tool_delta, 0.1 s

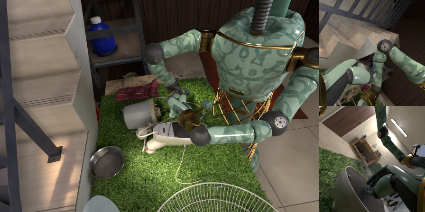R 64 640 508, 7 86 -50, 41 -48 -78, 4, tips 13 33 103, 18 50 105, 4 50 105. L 32 446 516, 30 10 95, 95 8 -31, 0, tips 30 -57 88, 16 -31 53, 5 -32 51. Camera 740, -7 71 71, 100 10 0

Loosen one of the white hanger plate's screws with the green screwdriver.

R499496506501500500525t498475503i500499500m500500500 L501499502500500500500t498496497i501497495m500497496
